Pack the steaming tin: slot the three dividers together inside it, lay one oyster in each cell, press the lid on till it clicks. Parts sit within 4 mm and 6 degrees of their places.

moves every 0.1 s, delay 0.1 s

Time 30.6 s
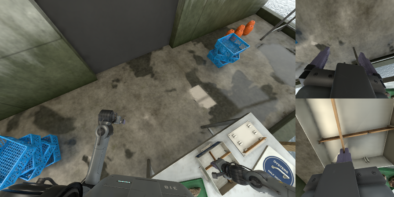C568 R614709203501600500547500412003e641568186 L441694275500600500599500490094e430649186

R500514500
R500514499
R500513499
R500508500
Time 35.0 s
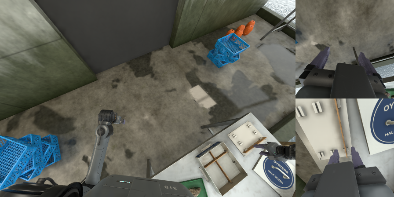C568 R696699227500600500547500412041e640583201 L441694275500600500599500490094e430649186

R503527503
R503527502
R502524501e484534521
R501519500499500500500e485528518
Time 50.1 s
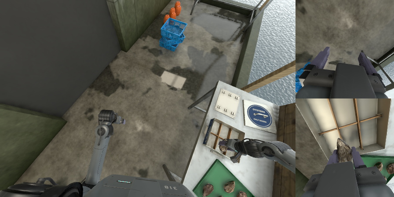C568 R634692240500600500583500444044e641563193 L441691279500600500600500490094e430646189

R508500550500496500500
R508501549500496500500
R508503546500497500500
R506509533500498500500e495519526
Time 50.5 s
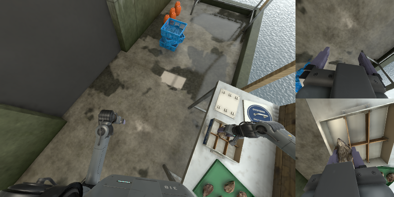C568 R637693262500600500586500449044e641575204 L441691279500600500600500490094e430646189

R503516519500498499500e495515520
R502515509e497510512
R500511502
R501505500
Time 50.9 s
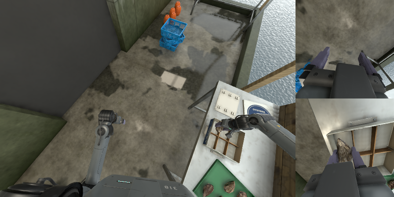C568 R639699270500600500587500451044e639582213 L441691279500600500600500490094e430646189

hold
hold
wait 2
R500509500
R499518500
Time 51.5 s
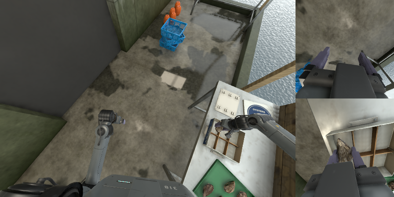C568 R639699270500600500587500451044e639582213 L441691279500600500600500490094e430646189

R499521499
R500520500
R500518500
R500515501
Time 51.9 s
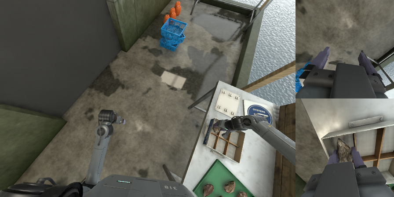C568 R639708270500600500587500451044e637587216 L441691279500600500600500490094e430646189

R500509500
hold
hold
R500500500500500501510
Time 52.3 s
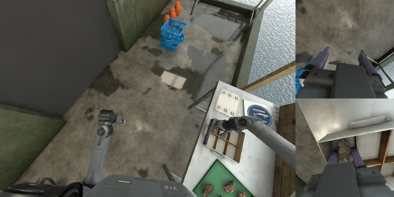C568 R639712270500600500587500451044e636590217 L441691279500600500600500490094e430646189

R500500500500500500504
hold
hold
hold
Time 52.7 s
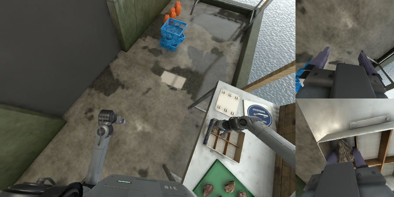C568 R638712270500600500587500451048e636590217 L441691279500600500600500490094e430646189

hold
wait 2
R500488500
R500474499
R502461497
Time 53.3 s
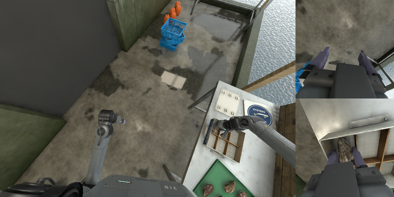C568 R638708270500600500587500451048e637589217 L441691279500600500600500490094e430646189

R501456492500501501518
R500468476500504501500
R500484458500507500500
R499495448500508500500
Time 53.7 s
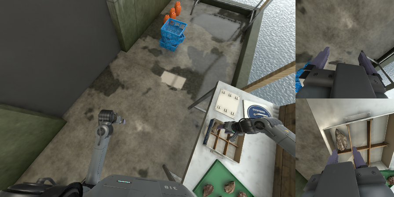C568 R639693262500600500585500447053e640577207 L441691279500600500600500490094e430646189

R500499447500508501500
R501500448500508501500
R500500448500508500500
R500500447500508500500
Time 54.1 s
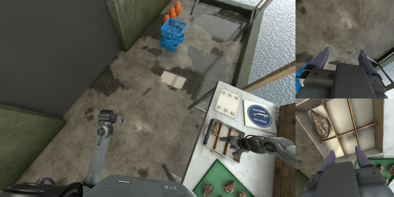C568 R639692239500600500578500437066e641565194 L441691279500600500600500490094e430646189

R500500447500508500500e496478480
R501500448500508500500
R500500448500508500500
R500500447500507501500
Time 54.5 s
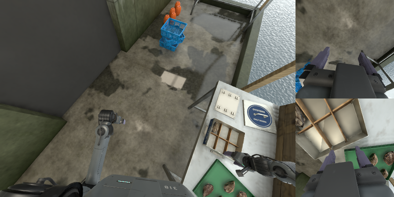C568 R639693216500600500569500428066e640555186 L441691279500600500600500490094e430646189

R501500448500508501500
R501500448500508500500
R500500448500508500500
R500500448500508500500
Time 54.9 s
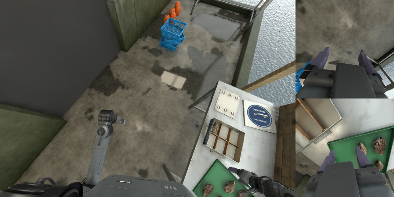C568 R639692193500600500560500420066e638548182 L441691279500600500600500490094e430646189

R501501450500507500500
R501506462500506500500
R500511474500504500500
R499512487
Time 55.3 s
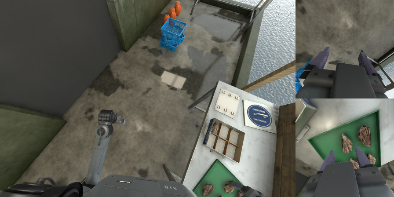C568 R640694173500600500551501414066e638548181 L441691279500600500600500490094e430646189

R500510496
hold
R500502501
hold
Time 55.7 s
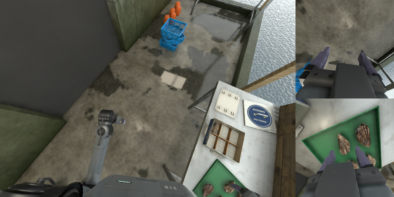C568 R639698171500600500551501414066e639553183 L441691279500600500600500490094e430646189

R500500500
hold
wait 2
R500509501500499500500
R500519502499497499500
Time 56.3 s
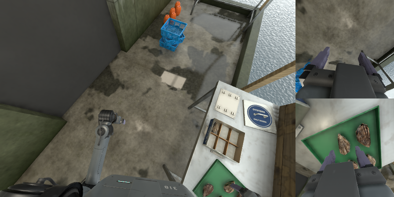C568 R640698171500600500551500414066e639553183 L441691279500600500600500490094e430646189

R499525503499497499500
R499525502500498500500
R499522500
R500517499500499500500
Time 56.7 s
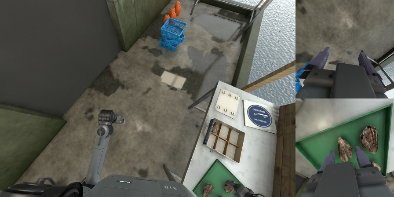C568 R639709172500600500554500416066e641563187 L441691279500600500600500490094e430646189

R500509500
hold
hold
R500500500500500500472
hold
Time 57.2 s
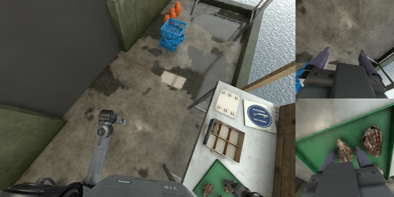C568 R639712172500600500555500416066e641569189 L441691279500600500600500490094e430646189

hold
hold
hold
hold
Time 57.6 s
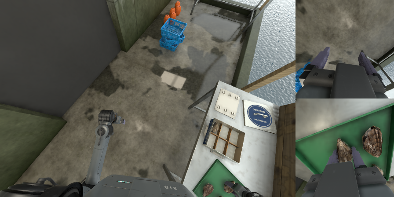C568 R639712172500600500555500416044e641569189 L441691279500600500600500490094e430646189

hold
R500500500500500500491
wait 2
R500487500
R500473501e499471492 Le500500501
R502461504
R503456512500498500500
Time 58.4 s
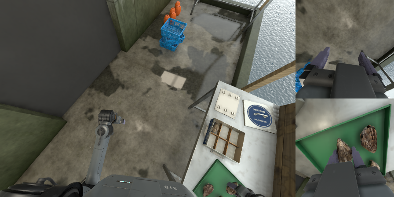C568 R639704172500600500555500416044e641562188 L441691279500600500600500490094e430646189

R506468529500495500500
R508484544500493501500
R508495552500492501500
R510499553500492500500
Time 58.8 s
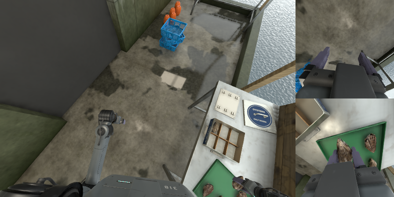C568 R642692187500600500561500421044e638547184 L441691279500600500600500490094e430646189

R510500553500492500500
R510500553500492500500
R510500552500492500500
R510500553500492500500
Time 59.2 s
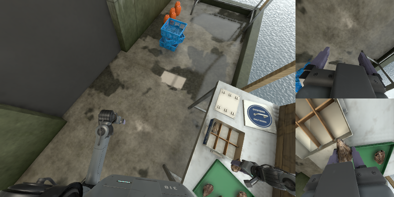C568 R646692210500600500571500429044e639550186 L441691279500600500600500490094e430646189

R510500553500492499500
R510500553500492499500
R510500553500492500500
R510500553500492500500
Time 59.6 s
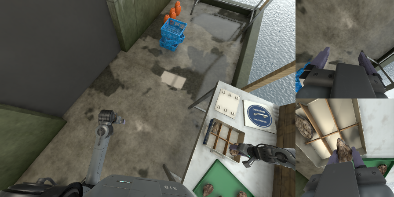C568 R651692234500600500579500439044e641559191 L441691279500600500600500490094e430646189

R510500552500492500500
R509502549500493500500
R506509538500495500500
R504516524500496499500
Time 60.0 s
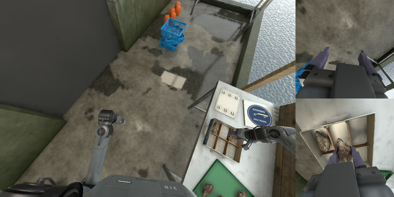C568 R655693256500600500585500448044e641573201 L441691279500600500600500490094e430646189

R502516511
R501512503
hold
hold
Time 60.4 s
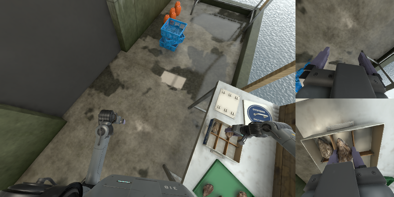C568 R655699260500600499587499450044e640581207 L441691279500600500600500490094e430646189

R501500500
hold
hold
hold
R500508500
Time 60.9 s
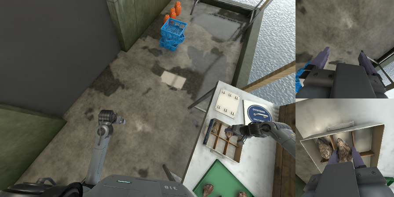C568 R656700260501600500587499450044e640581207 L441691279500600500600500490094e430646189

R500518500501499501500
R499522500
R500520500500500500500
R500517500
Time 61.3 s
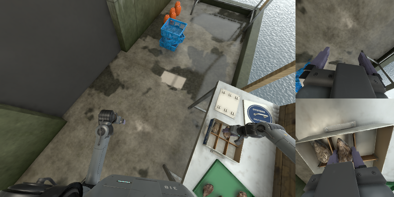C568 R656707260500600500587500451044e639585209 L441691279500600500600500490094e430646189

R500515500
R500509500
R500503500
hold
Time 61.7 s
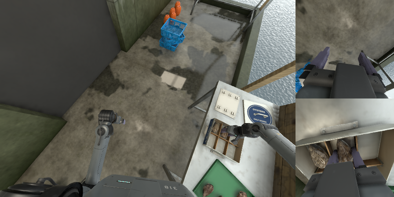C568 R656712260500600500587500451044e637590211 L441691279500600500600500490094e430646189

hold
R500501500500500500510
R500501500500500500506
hold
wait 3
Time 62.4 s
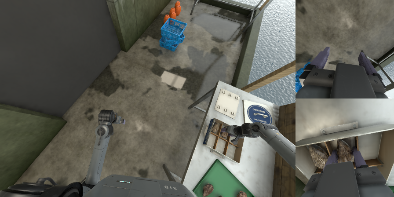C568 R656712260500600500587500451050e637590211 L441691279500600500600500490094e430646189

hold
hold
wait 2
R500498500
R499495500
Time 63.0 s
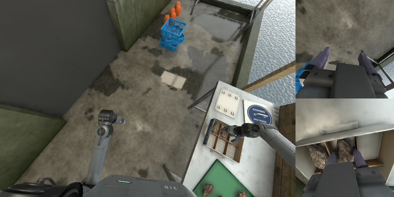C568 R656712260500600500587500451050e637590211 L441691279500600500600500490094e430646189

R499485500
R500474500
R501461496
R500456489500501500516
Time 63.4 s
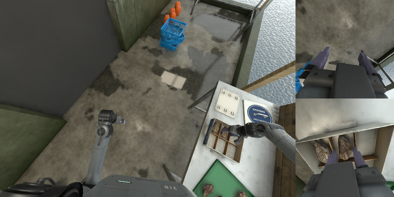C568 R655704260500600500587500451050e639585209 L441691279500600500600500490094e430646189

R500469471500502500500
R498487454500503501500
R497497446500503501500
R498499446500504500500
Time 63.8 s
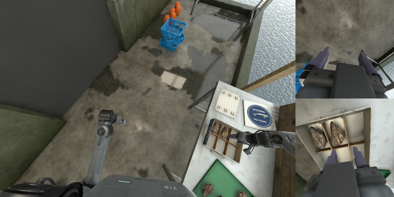C568 R655693245500600500585500448061e641569198 L441691279500600500600500490094e430646189

R498500446500504500500e498475482
R498501445500503500500
R498500446500503500500
R498500445500504501500
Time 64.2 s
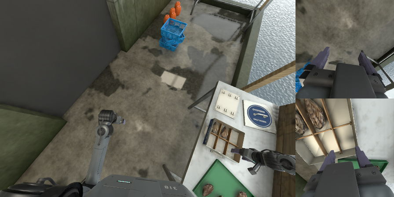C568 R654693221500600500582500443066e641557190 L441691279500600500600500490094e430646189

R498500446500504501500
R498500446500503500500
R498500446500503500500
R498500446500503500500
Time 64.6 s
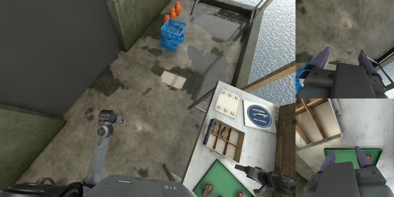C568 R653693197500600500579500439066e639550186 L441691279500600500600500490094e430646189

R498500446500504500500
R499500446500504500500
R499500446500503500500
R498501448500503500500
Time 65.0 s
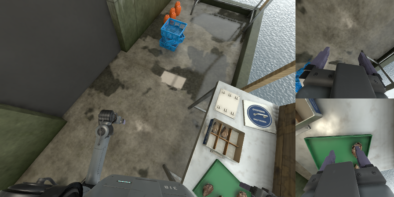C568 R653693173500600500576500435066e639549185 L441691279500600500600500490094e430646189

R498506459500503500500
R499510472
R499512486
R500511495
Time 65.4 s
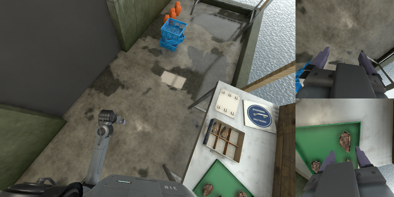C568 R652696157499600500574500432066e640556186 L441691279500600500600500490094e430646189

R500506499
hold
hold
hold
hold
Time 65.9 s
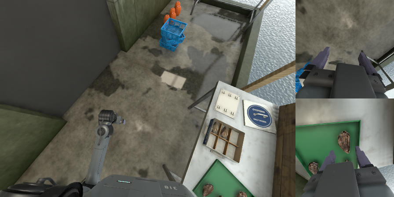C568 R652698156500600500574500432066e640560187 L441691279500600500600500490094e430646189

R503509503
R505519505500499499500
R503525504
R501525501
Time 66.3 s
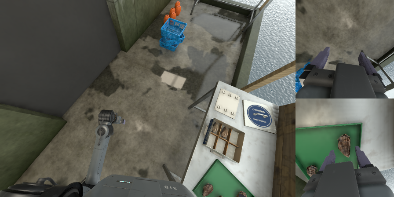C568 R653703158500600500574500433066e641564188 L441691279500600500600500490094e430646189

R501522500
R501518501
R500510500
hold
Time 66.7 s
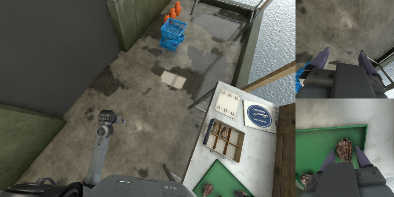C568 R653712158500600500574500433066e640575190 L441691279500600500600500490094e430646189

hold
R500500500500500500472
hold
hold
hold
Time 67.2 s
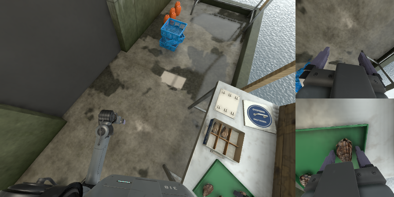C568 R653713158500600500574500433066e640576190 L441691279500600500600500490094e430646189

hold
hold
hold
hold
R500487500
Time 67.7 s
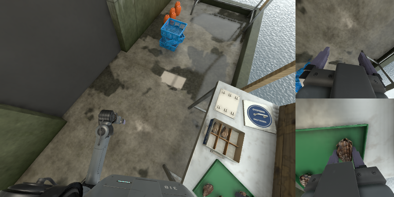C568 R653713158500600500574500433044e640576190 L441691279500600500600500490094e430646189

R500473501500499500490
R503461504500495500500
R503457511500489501500e498450494
R504467523500478501500e497460499
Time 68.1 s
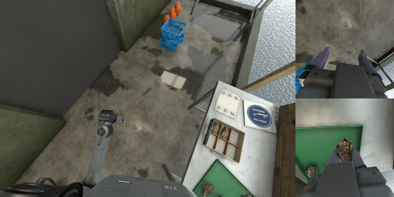C568 R654700159501600500578499437044e641564188 L441691279500600500600500490094e430646189

R506483532500467500500
R506494536500463500500
R507499536500463500500
R507500536500463500500
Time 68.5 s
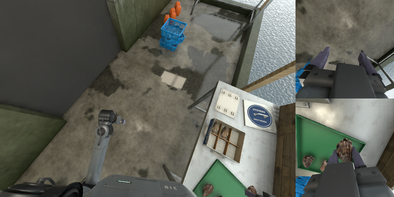C568 R656692173500600500598500481044e640550188 L441691279500600500600500490094e430646189

R507500536500463500500
R508500536500463500500
R508500535500463500500
R507500535500463500500
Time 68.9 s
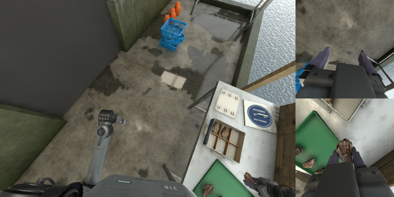C568 R660692189500600500593500537044e640549190 L441691279500600500600500490094e430646189

R507500536500463500500
R507500536499463500500
R507500535497464500500
R507500535496464499500
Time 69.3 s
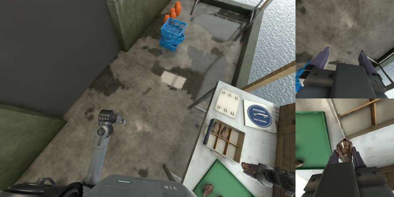C568 R663692205500600499558501581044e640550193 L441691279500600500600500490094e430646189

R507500534495463499500
R508500534494463498500
R508500534494464498500
R508499535494464499500
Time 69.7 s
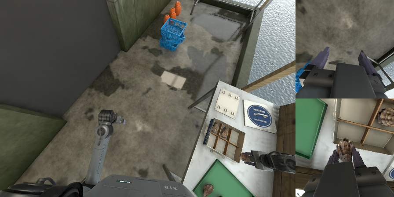C568 R666692220505600492506508600044e641556196 L441691279500600500600500490094e430646189

R509499535495463499500
R509500535495463499500
R508500535495463499500
R508500535495464500500
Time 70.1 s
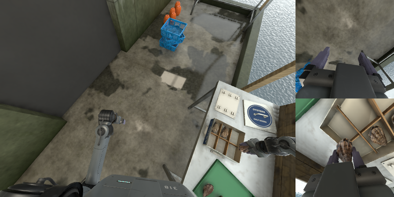C568 R670692236512599488452516586044e642567198 L441691279500600500600500490094e430646189

R508501534496465500500
R506508528497472500500
R504513520497480500500
R502514510498489500500
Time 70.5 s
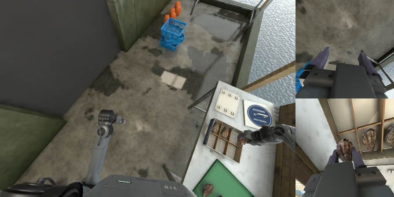C568 R673694249517598489419520555044e640580201 L441691279500600500600500490094e430646189

R501511503500496499500
hold
R500501500
hold
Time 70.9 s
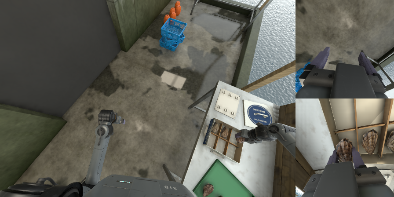C568 R673698251518598489415521549044e639585203 L441691279500600500600500490094e430646189

hold
hold
R501509500500499500500
R501519500
R499522500
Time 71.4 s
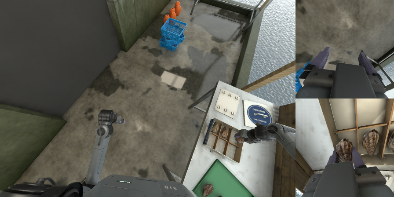C568 R673701250518598489415521548044e639586204 L441691279500600500600500490094e430646189

R500520501
R501518500
R500516500
R500509500
